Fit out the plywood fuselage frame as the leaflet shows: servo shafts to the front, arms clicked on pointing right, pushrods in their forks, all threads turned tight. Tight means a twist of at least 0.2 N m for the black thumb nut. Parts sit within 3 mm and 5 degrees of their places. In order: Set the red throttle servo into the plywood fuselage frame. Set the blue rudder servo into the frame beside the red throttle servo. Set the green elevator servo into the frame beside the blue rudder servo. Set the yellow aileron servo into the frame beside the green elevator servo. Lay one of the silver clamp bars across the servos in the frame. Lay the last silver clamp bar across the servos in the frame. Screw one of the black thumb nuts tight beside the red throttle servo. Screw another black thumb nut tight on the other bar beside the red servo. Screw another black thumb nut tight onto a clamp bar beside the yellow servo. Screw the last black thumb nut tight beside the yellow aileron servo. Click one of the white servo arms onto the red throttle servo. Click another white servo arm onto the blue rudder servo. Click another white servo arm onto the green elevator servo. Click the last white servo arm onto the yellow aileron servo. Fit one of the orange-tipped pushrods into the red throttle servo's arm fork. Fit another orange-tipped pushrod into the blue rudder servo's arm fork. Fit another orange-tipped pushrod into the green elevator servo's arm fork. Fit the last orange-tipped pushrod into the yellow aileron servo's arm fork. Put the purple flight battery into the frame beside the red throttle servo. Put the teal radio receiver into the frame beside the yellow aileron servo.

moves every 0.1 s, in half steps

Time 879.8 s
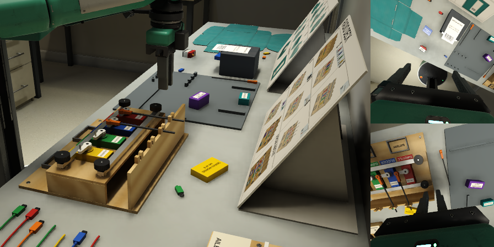C525 R496579468500600499528501596020e415534416 L510530603500600500501500400110e464488685

R575498610e625526549
R575500610e621522559
R577500611
R577502611
R577504611499498497500
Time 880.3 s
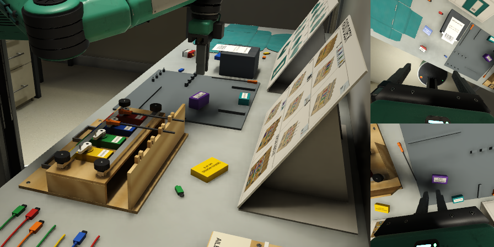C525 R516580496499600499528501596020e447540433 L510530603500600500502500400110e464487684

R575506610500498496500
R577508611
R576512608
R575516610
R574520609
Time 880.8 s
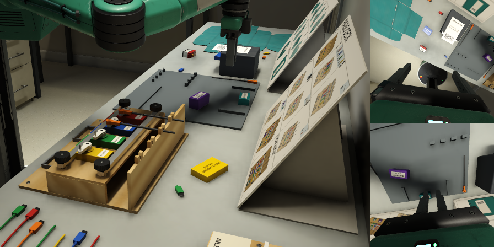C525 R537584525500600499527501596020e470542458 L510530604500600500502500400110e464487685

R572526608
R571532602
R560540589
R545544568
R526540537
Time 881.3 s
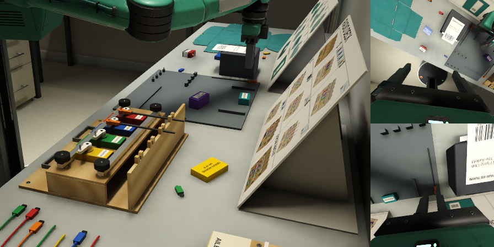C525 R552594549501600499527501596020e482544486 L510530604500600500502500400110e464487685

R512532515
R504516500
hold
R498498499
hold
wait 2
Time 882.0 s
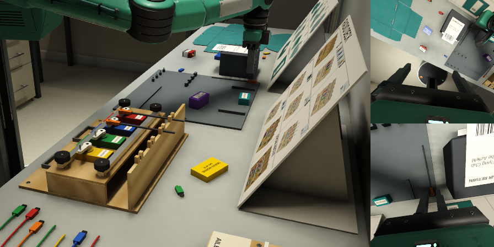C525 R554597550501600499527500596020e483546489 L510530604500600500502500400110e464487685

R498498496
R496498495
R498498496
hold
hold
hold
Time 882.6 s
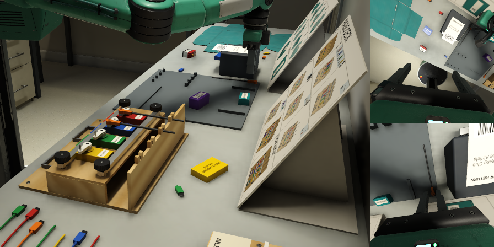C525 R554597549501600499527500596020e483546488 L510530604500600500502500400110e464487685

R497506501
R497514501
R497526498
R498530499
R498526499
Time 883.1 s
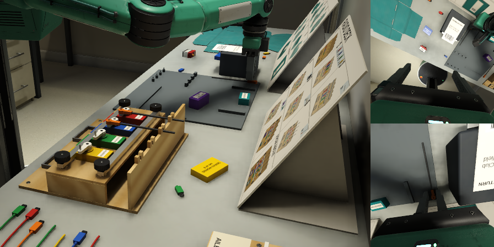C525 R554603549501600499527500596020e482548489 L510530604500600500502500400110e464487685

R497516501
R498510499
R498506499
hold
hold
R497498501500500500480
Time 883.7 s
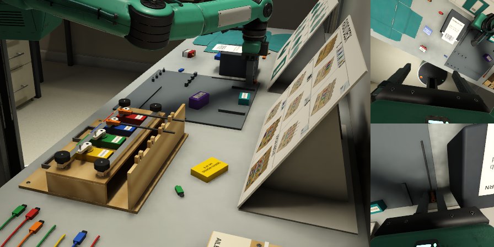C525 R554605549501600499527500596020e482549489 L510530604500600500502500400110e464487685

hold
hold
hold
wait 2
R497484498500502500500
R494468491500506500500
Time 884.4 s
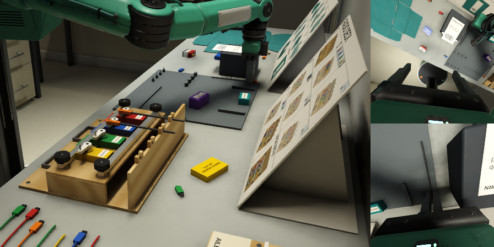C525 R553605549501600499527501596006e482549489 L510530604500600500502500400110e464487685

R482450472500518500500
R467440451500532500500
R449440426500550500500
R437448407500564500500
R430456393502572501500
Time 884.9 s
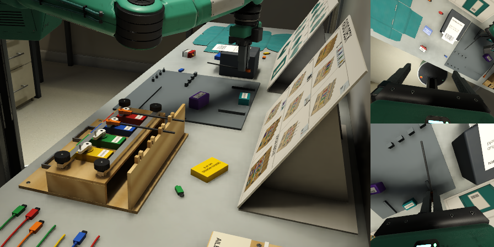C525 R544591534502600498559500581006e477545471 L510530604500600499501499400110e464487685

R427464389502574501500e441506398
R426470388502576501500
R425476390499576502500
R422480391499578502500
R422484391502578501500
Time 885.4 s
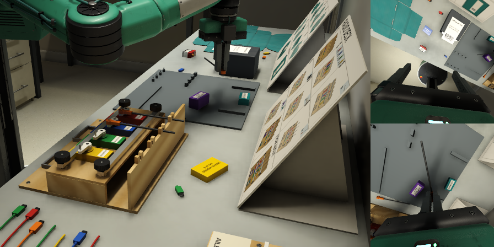C525 R525583506501600498597499526006e459545444 L510530604499600500502500400110e464487685

R423486389502578501500
R423486389502578501500
R423488389500580500500
R424490392500578500500
R422492391499578502500
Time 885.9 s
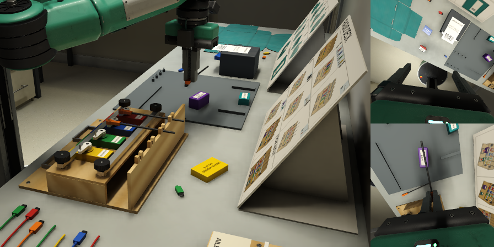C525 R505580476501600498590499456006e431542423 L510530603500600500502500400110e464487685

R422492391502578501500
R422494391502578501500
R424496392500578500500
R426498391500576500500
R426498391500576500500
